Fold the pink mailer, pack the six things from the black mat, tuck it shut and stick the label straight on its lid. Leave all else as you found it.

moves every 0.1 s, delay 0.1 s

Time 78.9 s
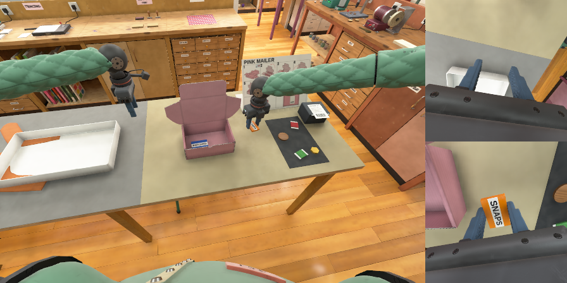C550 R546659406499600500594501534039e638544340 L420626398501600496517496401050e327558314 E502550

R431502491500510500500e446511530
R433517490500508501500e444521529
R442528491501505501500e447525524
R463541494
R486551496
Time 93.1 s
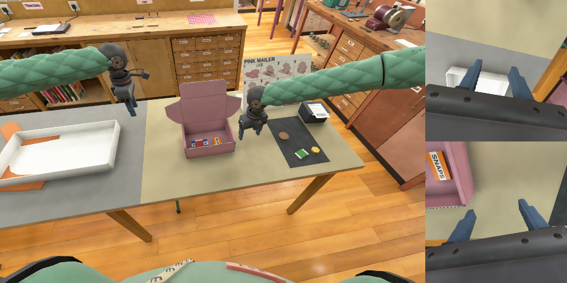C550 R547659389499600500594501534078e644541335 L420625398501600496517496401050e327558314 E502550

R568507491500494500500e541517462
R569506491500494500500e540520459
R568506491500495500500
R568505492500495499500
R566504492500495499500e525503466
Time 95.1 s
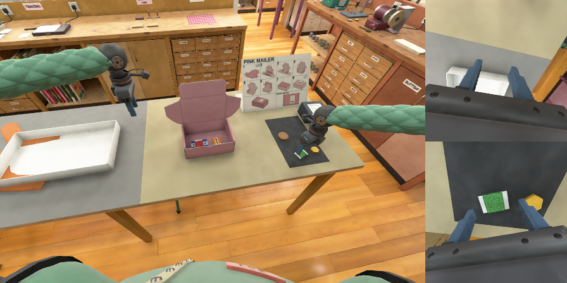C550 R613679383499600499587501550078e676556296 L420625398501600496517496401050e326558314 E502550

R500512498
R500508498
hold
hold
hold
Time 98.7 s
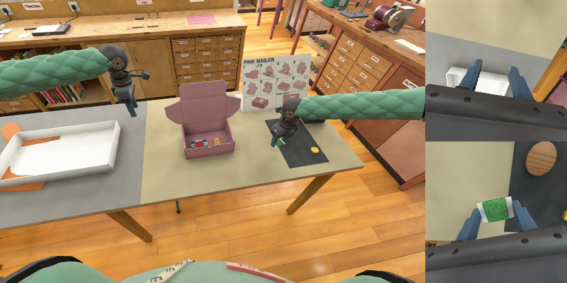C550 R577671389500600500591500541057e663555316 L420626398501600496517496401050e326558314 E502550

R436473505500506501500
R436475506500507500500
R435478508500507500500e451499540
R433485510500507500500e447500540 Le505503507
R435494512500507500500e445508537
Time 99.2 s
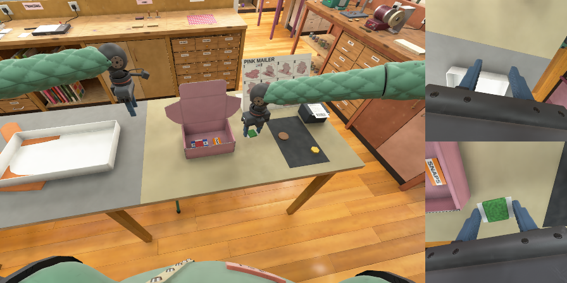C550 R543657394500600500595500530057e643550335 L420625398501600496517496401050e326557314 E502550

R434503513500507501500e440514536
R439517513500506501500e440521532
R446528513501504501500e444528526
R466540508e457535517
R486545504e471534509
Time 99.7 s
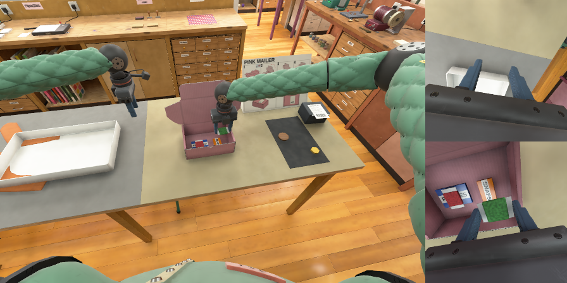C550 R511663401500600499598500519057e617557352 L420626397501600496517496401050e327558314 E502550

R500538500e485528503
R503525499e489520502
R503516499
R501513498500500500500
R501506499
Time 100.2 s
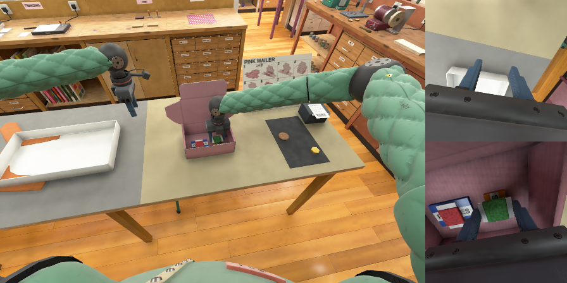C550 R507680402499600500598501519057e610567354 L421625397501600496517496401050e327557314 E502550

R501501500
hold
hold
hold
hold
hold
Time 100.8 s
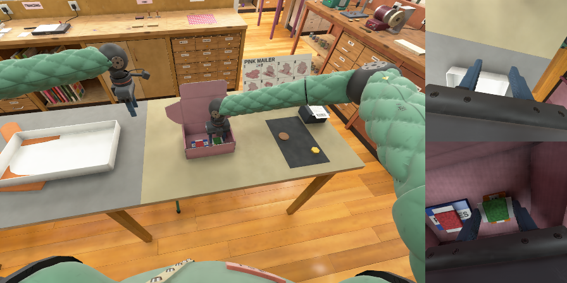C550 R507682402499600500598501519057e610568354 L421625397501600496517496401050e327557314 E502550

R502498499
hold
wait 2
R501498499500500500512
hold
hold
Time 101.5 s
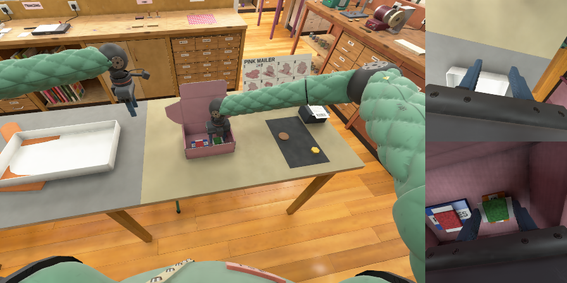C550 R507682402499600500598501519060e610568354 L420625397501600496517496401050e327557314 E502550

hold
R501494498
R501485498
R502469499
R503450500e504477501
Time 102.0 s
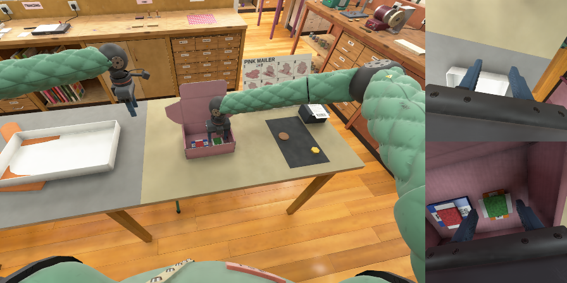C550 R508678402499600500598501519069e611567353 L420626397501600496517496401050e327557314 E502550

R517445501e516471496
R539456503e531475488
R561470505500500500506e543484480
R569483505500499500500e545492476
R572493506e542498475
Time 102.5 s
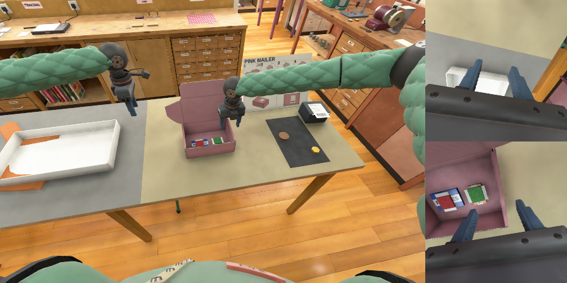C550 R525657404499600500598501519069e626553348 L421625397501600496517496401050e327558314 E502550

R572503506499499500500e538504475
R570507506500499500500e535505475
R570512505500499499500e531508476
R570514505500498499500e529508476
R569512506e525508477
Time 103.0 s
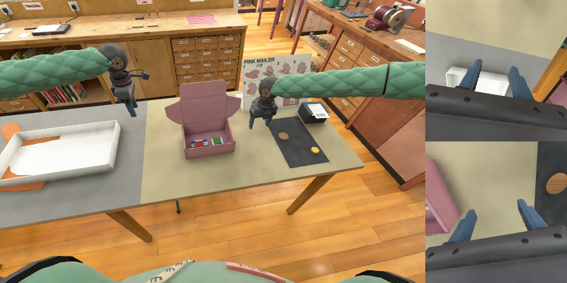C550 R561660407499600500598501521075e647552332 L420626398501600496517496401050e326558314 E502550

R570511506500499500500e524508477
R566507505500499500500e520506479
R558506503e515507484 Le505506507
R539500503e508503491
R521500502e501505499
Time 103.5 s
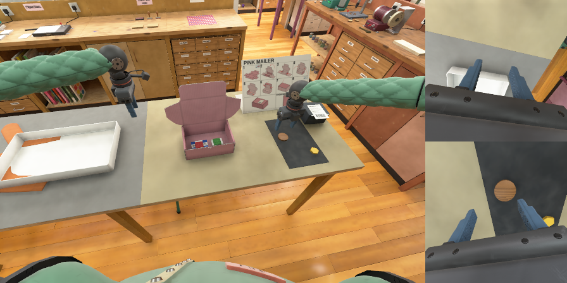C550 R593666410499600500597501523075e661554318 L420626398501600497517497401050e326557314 E502550

R508498501
hold
hold
hold
hold
hold
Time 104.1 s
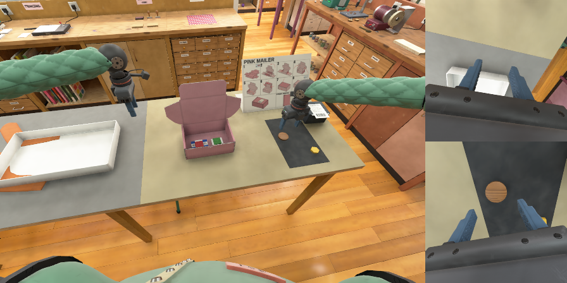C550 R597665410499600500597501523075e663554316 L420626398501600496517496401050e326558314 E502550

hold
R499499498
hold
hold
hold
R501509501
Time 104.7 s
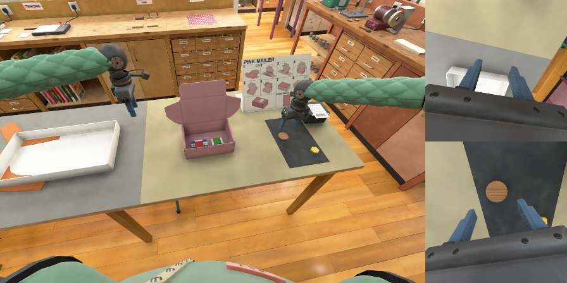C550 R597666410499600500597501523075e663554316 L420626398501600496517496401050e326558314 E502550

R500520504
R500532505
R500536505e484521515
R501530502e485517514
R500519500e488513511
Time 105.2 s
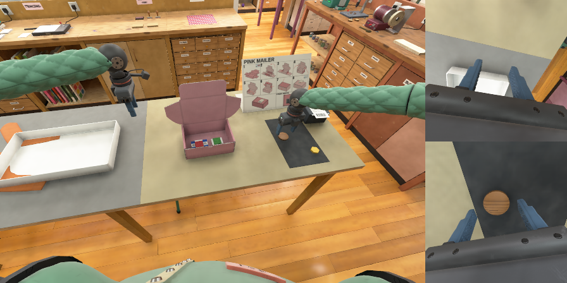C550 R597679412499600499597501523075e659560319 L420626398501600496517496401050e326558314 E502550

R501512499e490511509
R500511498
R500507498
hold
hold
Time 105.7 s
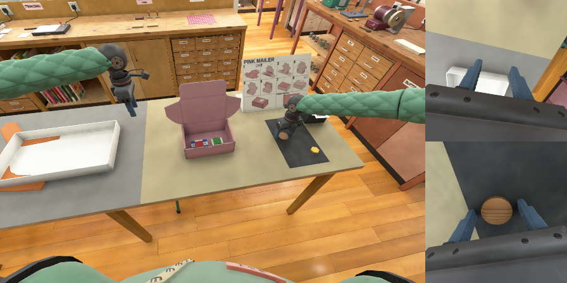C550 R597686412499600500597501523075e657564321 L420625398501600497517496401050e326558314 E502550

R500498499500499500495
R500498499
R500498499501500500495
R501499499501500500495
R501499499500500500500
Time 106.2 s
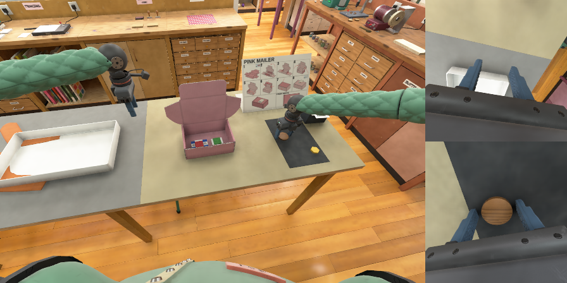C550 R597686412500600500597500524065e657564321 L420626398501600496517496401050e326558314 E502550

R500499499500500500495
R500498499
R500498499500500500495
hold
R500499499500500500495
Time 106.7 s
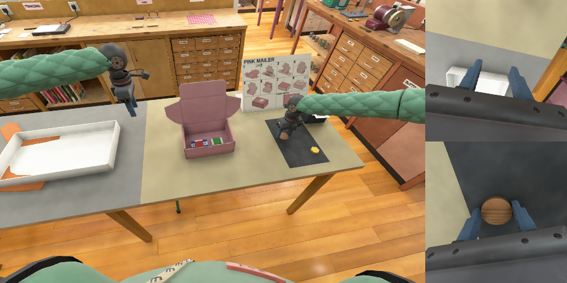C550 R597686412500600500597500524055e657564321 L420625398501600496517496401050e326558314 E502550

hold
R501499499500500500495
hold
R501499499500500500495
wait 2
R500489499
R497479498
R481470496
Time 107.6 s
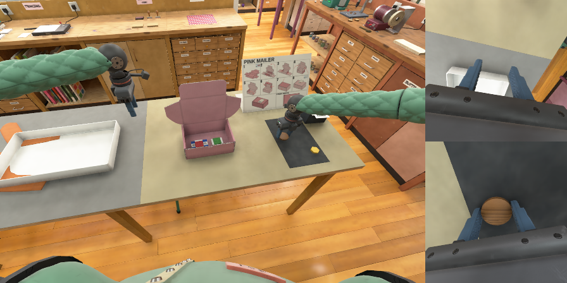C550 R597685412500600500597500524052e658563321 L420626398501600496517496401050e326558314 E502550

R462468493e488489513
R446469492500501500500e480489521
R437474491e474491526
R434479490e470496528
R432477490500501500500e467496529
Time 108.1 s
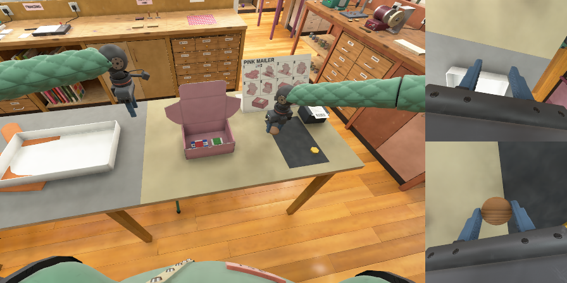C550 R576670410500600500597500523052e653557326 L420626398501600496517496401050e326558314 E502550

R434479489e466497528
R434481488500501501500e461500530
R432483489500501501500e458500530
R433487489e453502531
R433492489500501500500e452505529
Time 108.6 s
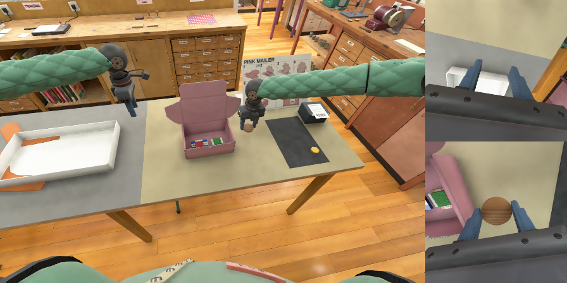C550 R541661405499600500598500521052e637553340 L420626398501600496517496401050e327558314 E502550

R432496489e447510529
R433499489500501500500e445511527
R433503489500501501500e445513524
R432507489500501501500e440514523
R436513490
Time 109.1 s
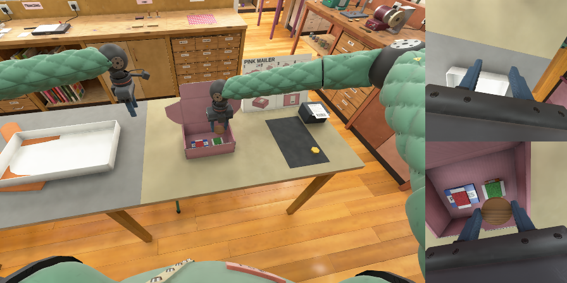C550 R505659400500600500598500519052e613555353 L420626397501600496517496401050e327558314 E502550

R453527491
R474537495
R492534498e481525502
R499524499
R502515499
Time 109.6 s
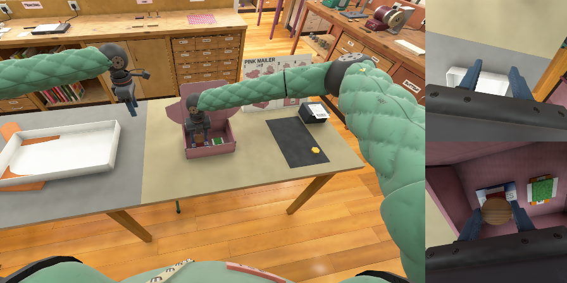C550 R485673398500600500598501519052e595565359 L421626397501600496517496401050e328558314 E502550

R501512498
R500506499
hold
hold
hold
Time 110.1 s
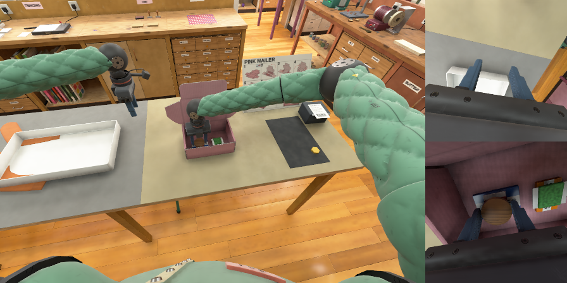C550 R484679398499600500598501519052e593569359 L421625397501600496517496401050e327558314 E502550

hold
hold
R502498499
hold
R502498499
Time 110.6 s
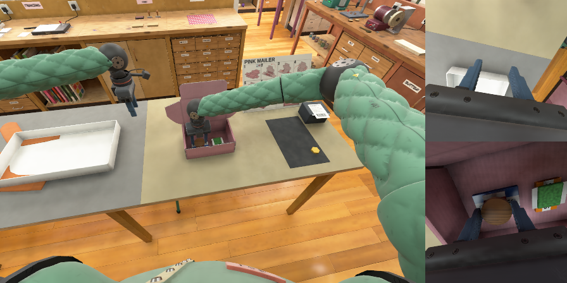C550 R485679398499600500598501519052e593569359 L421625397501600496517496401050e328558314 E502550

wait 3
R501498499500501500512
hold
R501499499500500500500
hold
R501494499
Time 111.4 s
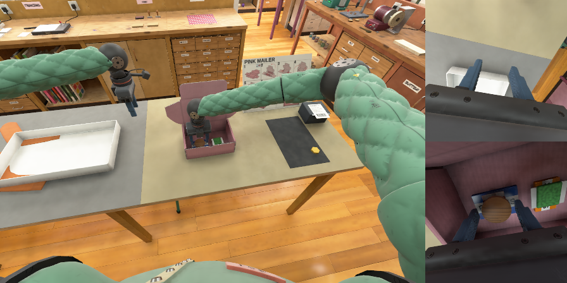C550 R485679398499600500598501518064e593569359 L421625397501600496517496401050e328558314 E502550

R501485499
R503471499e502488501
R508455499e507477501
R523454498e523475496
R546467497500499500500e538482490
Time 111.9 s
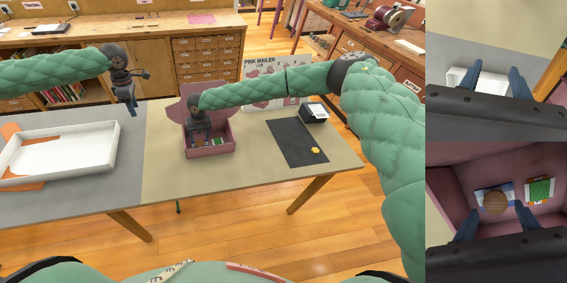C550 R486669398499600500598501519064e596562359 L421626397501600496517496401050e328558314 E502550

R563483496500498500495e551490483
R571490496500497500500e552493480
R569494496499497500500e549496478
R569496496499497500500e549497475
R569497496500497500500e549497472
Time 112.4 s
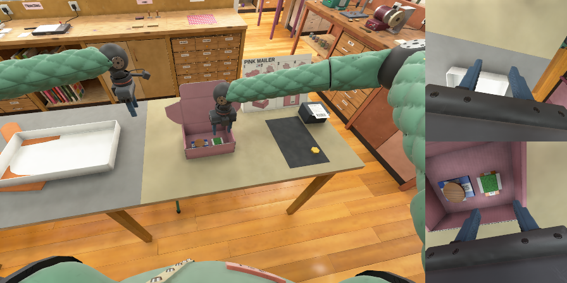C550 R515659396499600500598501522059e623553349 L421625398501600496517496401050e327558314 E502550

R569499495e544497472
R570501495500498499500e544500469
R569501496500497499500e540501469 Le505502507
R569502496500497500500e538499468
R568504496500497500500e534503468
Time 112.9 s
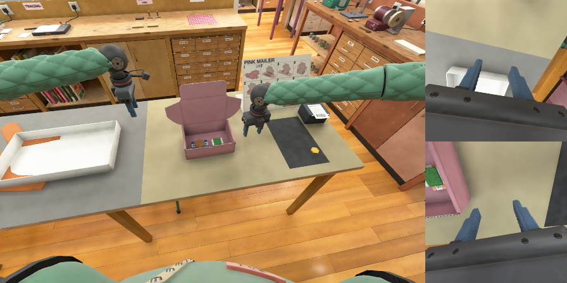C550 R551660394499600500596501527059e649551331 L420626398501600497517496401050e327558314 E502550

R568503496500497500500e532503467 Le505501507
R570504495500497499500e530502467
R570507495500497500500e528503467
R567505496500497500500e523504470
R569504496500497500500e523504468
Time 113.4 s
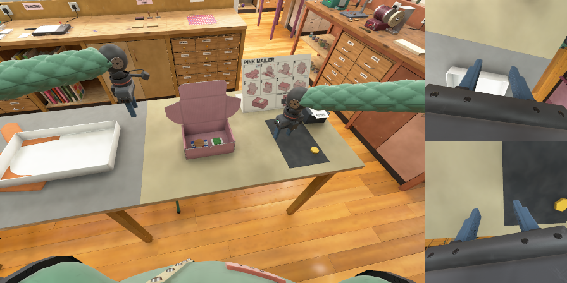C550 R586662392499600500595501532059e667550311 L420625398501600496517496401050e326558314 E502550

R569504496500497499500e520504470
R567505495500497499500e517503473
R563504496500498500500e513502478
R553502497500498500500
R537500498
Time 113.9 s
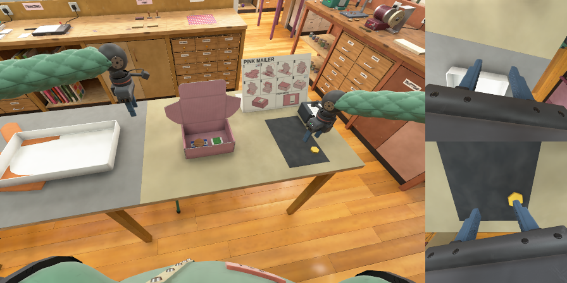C550 R621664389499600500593501537059e679550292 L420625398501600496517496401050e326558314 E502550

R521500497
hold
hold
hold
R499498499
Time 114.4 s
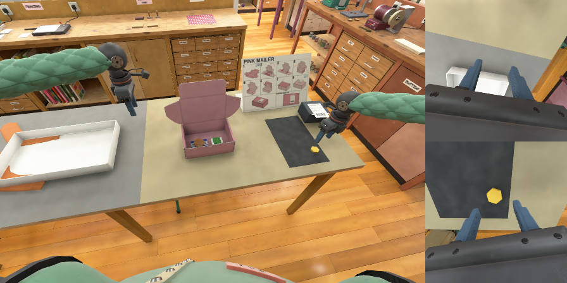C550 R632665389499600500592501538059e681551287 L420625398501600496517496401050e326558314 E502550

hold
R498498499
R497498499
hold
hold
hold
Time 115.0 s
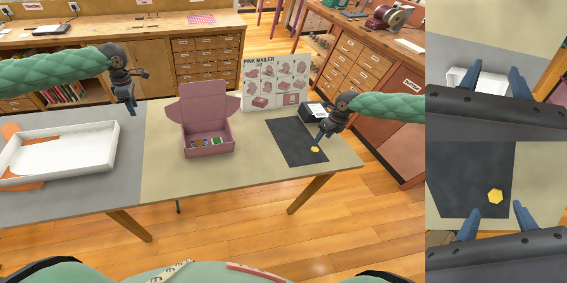C550 R631665389499600500592501538059e681551287 L420625398501600496517496401050e326558314 E502550

R500509499
R500520499
R499531498
R499536499e488515521
R500530499e489512519
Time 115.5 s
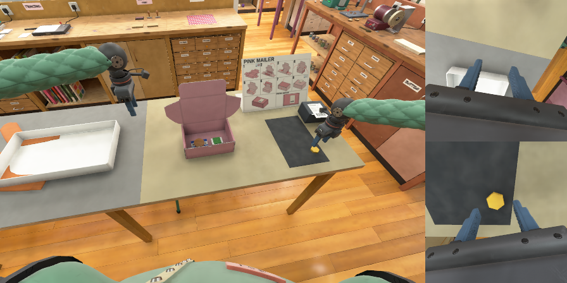C550 R631675389499600500592501538059e680554289 L420625398501600496517496401050e326558315 E502550

R499520499e491510515
R499513498e493508512
R500509499e493507511
R500506499
hold
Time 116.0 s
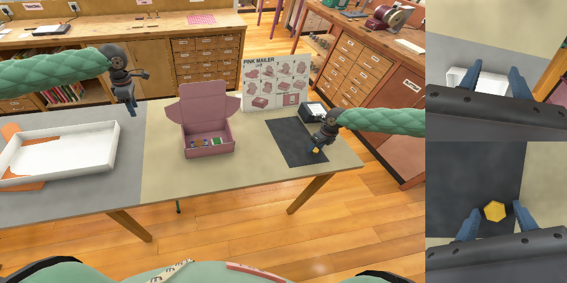C550 R631686389499600500592501538059e677559293 L420626398501600496517496401050e326558314 E502550

hold
R500498499500500500495
hold
hold
R499498498500500500495
hold
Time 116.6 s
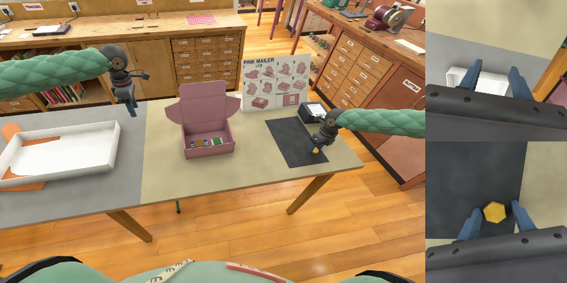C550 R631686389499600500592501538055e677559294 L420626398501600496517496401050e326558314 E502550

R500499499500500500495
hold
R500498499500500500495
R499498499
R499498499500500500495
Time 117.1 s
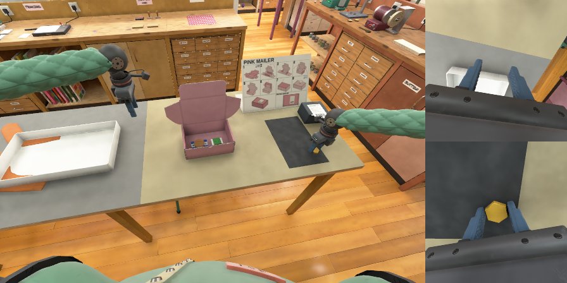C550 R631686389499600500592501538041e677559294 L420626398501600496517496401050e326558314 E502550

hold
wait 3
R500490499
R496481500
R479475502
R458476503e488494522
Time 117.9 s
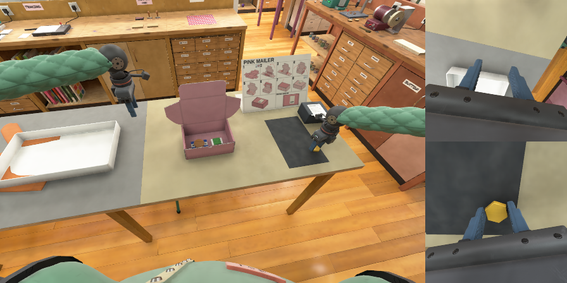C550 R630682389499600500592501538041e678558292 L420626398501600496517496401050e326558314 E502550

R441479505500502499500e482494531
R434483505500503500500e476498538
R432484504500503500500e473498540
R431484504500503500500e472499539
R434481503500503500500e471499538
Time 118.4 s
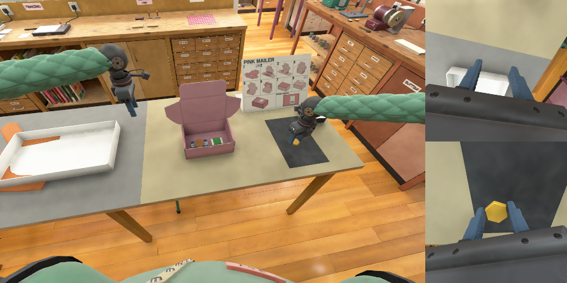C550 R598672392500600500594500535041e671554305 L420626398501600496517496401050e326558314 E502550

R434478502500504501500e469497538
R435477501500504501500e468496537
R435475502500504500500e464496538
R435478503500503500500e462497538
R434480503500503500500e456498540
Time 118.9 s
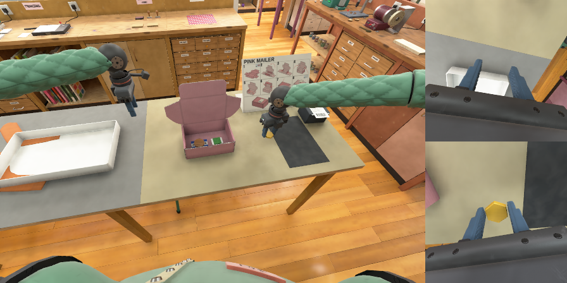C550 R564661395500600500596500528041e657552322 L420626398501600496517496401050e326558314 E502550

R434486504500504500500e455502538
R431488506500504501500e451504538
R432497506500504501500e447509537
R433504508500504501500e443513536
R436513509500503500500e441517533
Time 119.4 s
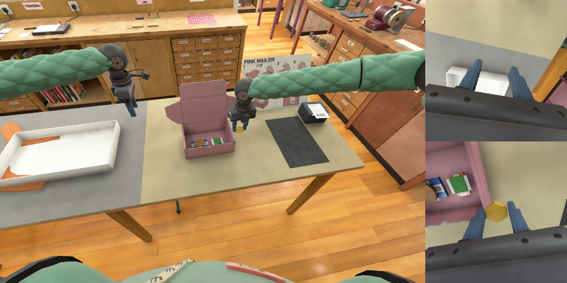C550 R529657398500600499598501521041e635551341 L420626398501600496517496401050e327558314 E502550

R440522509501502500500e441524529
R459531506e455528519
R479539502e468532511
R494536499e481528505
R501524499e489521502
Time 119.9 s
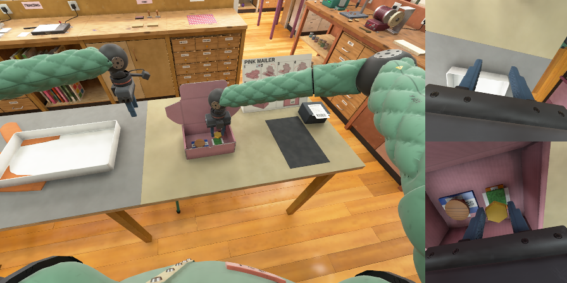C550 R507672402500600500598500519041e613561353 L421626397501600496517496401050e328558314 E502550

R503516500e491514502
R502512499e491513502
R500507499
hold
hold
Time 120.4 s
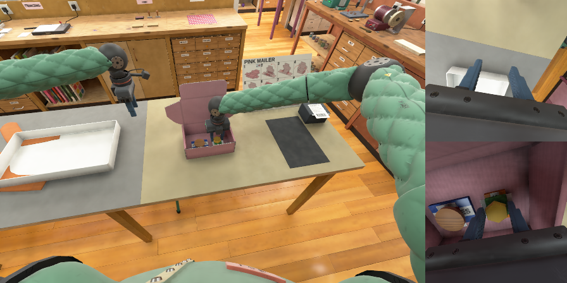C550 R507679402500600500598500519041e610566354 L420625397501600496517496401050e327558314 E502550

hold
hold
hold
R502498499
R503499499
hold
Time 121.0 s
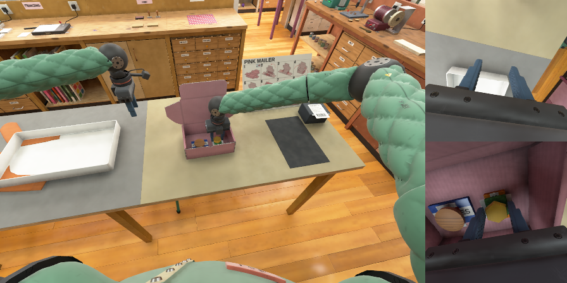C550 R507679403500600500598500519041e610566354 L421626397501600496517496401050e327558314 E502550

hold
R501498499
hold
R501498499500500500512 L504498500
L511497504501500498500
R501495499 L522496511501498496500
R501487499 L537494520501496493500
